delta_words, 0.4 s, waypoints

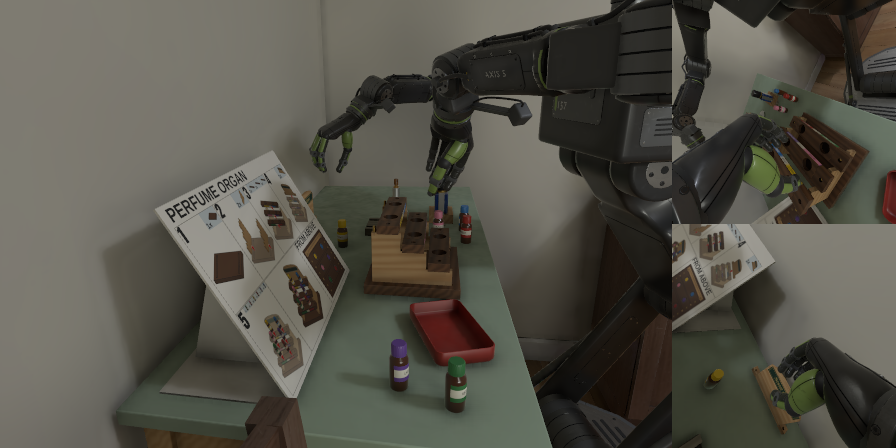R -21 220 1123, -17 99 -1, -90 -16 -40, 28, tips 15 25 124, 21 68 125, 4 68 125, -13 69 122, -27 71 109. L 181 199 798, -34 93 12, -52 -8 -85, 53, tips 15 -13 125, 21 -81 126, 4 -80 125, -12 -81 122, -27 -83 109. Base. Camera 1185, -1 31 95, 100 4 0

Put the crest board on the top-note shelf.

R left 79 down 63 away 50 tipnear 1 cw 27 tipright 9 close 1t500500500i500500500m500501500r500500500l500500500 L right 16 up 6 near 17 tipaway 8 ccw 15 tipleft 2 close 1t500500500i500500500m500500500r500500500l500500500 B500500500
